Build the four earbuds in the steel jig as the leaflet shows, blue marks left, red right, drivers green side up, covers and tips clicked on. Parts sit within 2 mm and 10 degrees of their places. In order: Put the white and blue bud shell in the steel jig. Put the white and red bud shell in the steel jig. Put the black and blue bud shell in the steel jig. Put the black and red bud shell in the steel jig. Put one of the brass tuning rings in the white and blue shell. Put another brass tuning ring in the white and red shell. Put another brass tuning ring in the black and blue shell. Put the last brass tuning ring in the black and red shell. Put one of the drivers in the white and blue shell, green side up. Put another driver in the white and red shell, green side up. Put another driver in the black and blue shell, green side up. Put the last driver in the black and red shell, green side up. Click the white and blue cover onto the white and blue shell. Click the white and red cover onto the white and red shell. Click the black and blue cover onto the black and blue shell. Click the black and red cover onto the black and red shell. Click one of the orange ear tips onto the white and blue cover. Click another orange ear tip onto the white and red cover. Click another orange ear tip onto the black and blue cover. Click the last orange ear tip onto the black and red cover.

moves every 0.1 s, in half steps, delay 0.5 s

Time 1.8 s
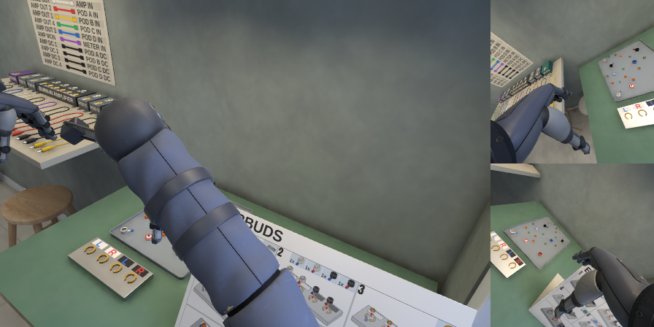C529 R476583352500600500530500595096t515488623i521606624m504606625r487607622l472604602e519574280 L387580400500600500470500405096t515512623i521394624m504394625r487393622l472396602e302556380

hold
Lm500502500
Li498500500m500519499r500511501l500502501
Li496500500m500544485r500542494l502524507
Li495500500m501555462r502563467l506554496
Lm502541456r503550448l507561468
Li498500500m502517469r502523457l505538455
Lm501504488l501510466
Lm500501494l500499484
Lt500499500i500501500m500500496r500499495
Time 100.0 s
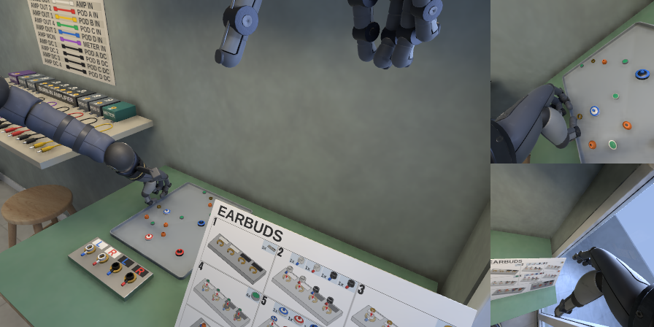C529 R512507306500600500593500537096t515488623i521606624m504606625r487607622l472604602e501490223 L441646443499600500453500412006t517468606i518437607m507457574r491460566l479461560e360556415

L499516498e504508498
L501522497
L502524499
L499522498
L500514500
L500508500
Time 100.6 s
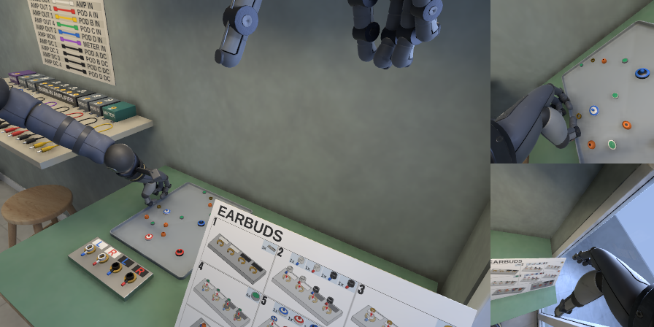C529 R512507306500600500593500537096t515488623i521606624m504606625r487607622l472604602e501490223 L441647443499600500453500412006t517468606i518437607m507457574r491460566l479461560e360556415

L500504500
hold
Li500500501
hold
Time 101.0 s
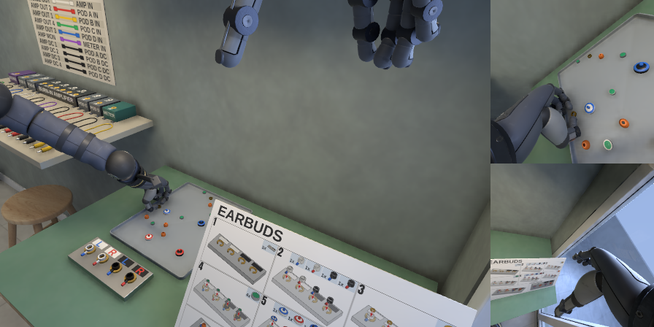C529 R512507306500600500593500537096t515488623i521606624m504606625r487607622l472604602e501490223 L441651443499600500453500412006t517468606i518437607m507457574r491460566l479461560e361560414

hold
L499500498t500495500i500505500
L499496498
Li500505500
Li500505500
Lt500502499i500501499
Lt501501498i501502498m500499498r499500498l500500498
Lt501499498i501503498m500500497r500500497l500500497
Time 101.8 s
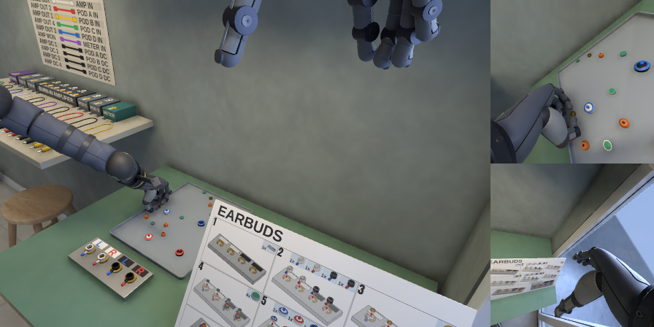C529 R512507306500600500593500537096t515488623i521606624m504606625r487607622l472604602e501490223 L441652443500600500453500412003t517466606i518440608m507457574r491460566l479461560e361560414

Lt500498500m500500497
Li500502500m500500497r500500497l500499498
Lr500499498l500499498
L500498500i500502499m500500498
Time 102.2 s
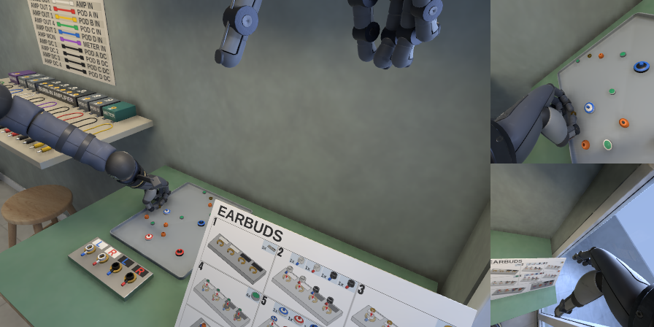C529 R512507306500600500593500537096t515488623i521606624m504606625r487607622l472604602e501490223 L441651443500600500453500412000t517465606i518443608m507457574r490460566l479461560e361560414

L500488500t500497499r500499499
L499474498
L498458486502498499500
L495452469500494500500
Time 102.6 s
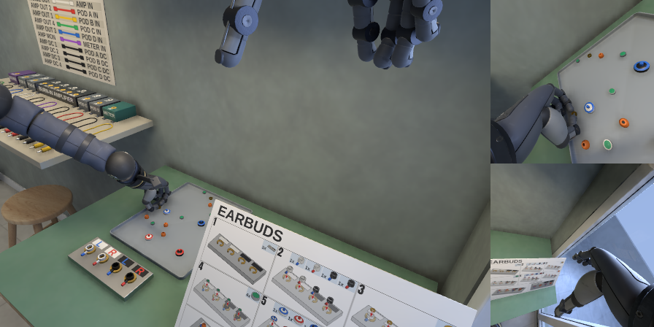C529 R512507306500600500593500537096t515488623i521606624m504606625r487607622l472604602e501490223 L441652443500600500453500412000t518465606i519444608m507456570r490460562l479461556e361560414

L492462442500492500500
L487476418500488500500
L486488405500486500500
L487494403498484501500
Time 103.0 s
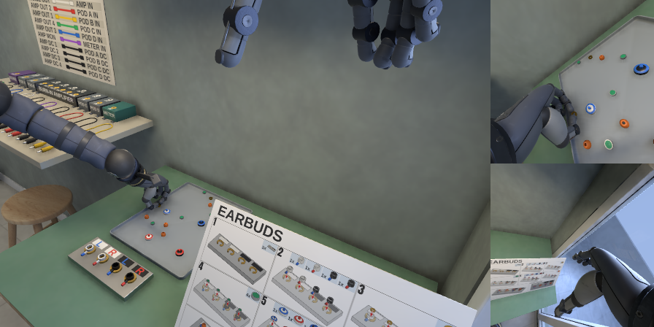C529 R512507306500600500593500537096t515488623i521606624m504606625r487607622l472604602e501490223 L441649443500600500453500412000t517465607i519444608m507457568r490459561l479460555e360558415

L487498403498484501500e498542481
L485498404500484500500e500550476
L485498404500484500500e502558471
L484500402498484501500
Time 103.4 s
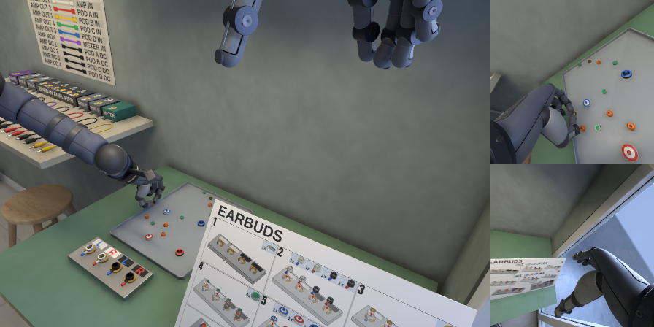C529 R512507306500600500593500537096t515488623i521606624m504606625r487607622l472604602e501490223 L439641431500600501459500409000t517465607i519444608m507457568r490459561l479460555e358553416

L487498403500484500500
L486498405500486500500
L487502418501488502500
L490506434499492503500
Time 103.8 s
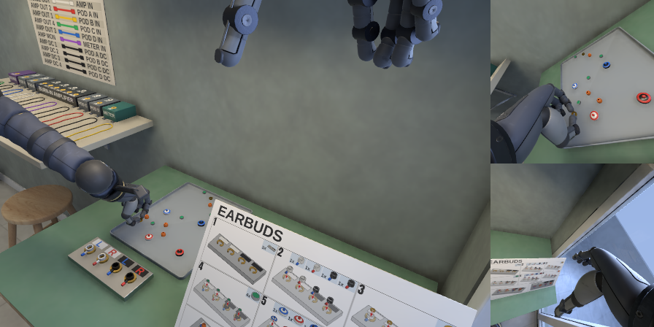C529 R512507306500600500593500537096t515488623i521606624m504606625r487607622l472604602e501490223 L435640408500600500471500404000t517465607i519444608m507457568r490459561l479460555e357565410

L496510456498496501500
L497514475500498500500
L498512490500498500500
L499506498
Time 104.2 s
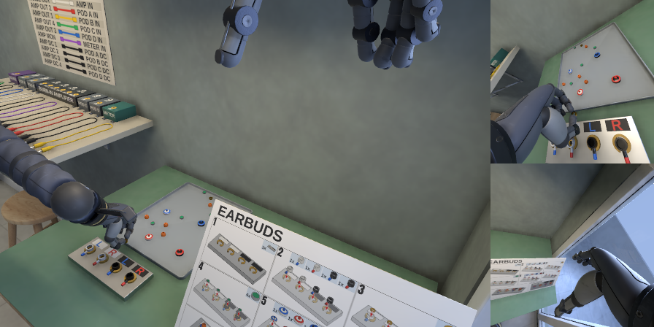C529 R512507306500600500593500537096t515488623i521606624m504606625r487607622l472604602e501490223 L433639390501600500481500402000t517465607i519444608m507457568r490459561l479460555e358576403

Le504496505
L500502500
hold
hold
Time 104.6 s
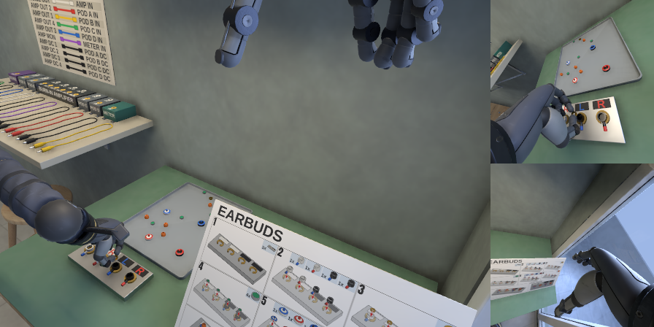C529 R512507306500600500593500537096t515488623i521606624m504606625r487607622l472604602e501490223 L431641379500600500486500401000t517465607i519444608m507457568r490459561l479460555e359584395

hold
hold
hold
L498506501
